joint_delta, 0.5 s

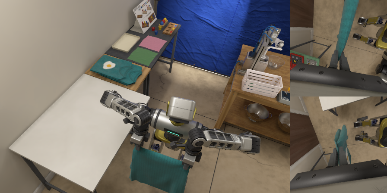R joints 146 31 -97 91 -48 106 -26, 349 -122 434, 14 0 -99, -99 0 -14, 6. L joints 151 31 -104 92 -45 103 -30, 348 123 434, 14 0 -99, -99 0 -14, 7. Torso joints 357. Base. Camera 855 88 1385, -64 -24 -73, -39 92 4

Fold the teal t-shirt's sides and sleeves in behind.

R499500500499499500498501 L499499500498499500499499 B511500491
